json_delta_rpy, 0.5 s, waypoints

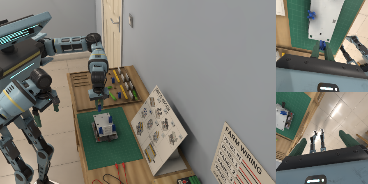R 458 -195 331, 0 0 -100, 0 -100 0, 110. L 496 182 130, 0 0 -100, -73 -68 0, 17. Base. Camera 1216 -944 1220, -32 74 -59, 91 42 5

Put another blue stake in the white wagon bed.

{"right": {"position": {"x": -0.1, "y": -0.2, "z": -0.2}}, "left": {"position": {"x": 30.6, "y": -70.5, "z": -22.2}, "rotation": {"roll": 0.0, "pitch": 0.0, "yaw": 0.5}, "grip": 0.00}}
